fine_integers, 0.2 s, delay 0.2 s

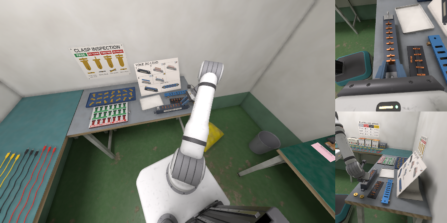R 542 -296 65, 16 66 -73, 97 -23 0, 25. Camera -7 116 766, 57 -28 -77, -44 -90 0
54174,-29622,6545,-20085,-15993,-7893,2469

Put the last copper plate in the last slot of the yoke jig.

54120,-29729,6296,-22051,-17524,-5075,2280
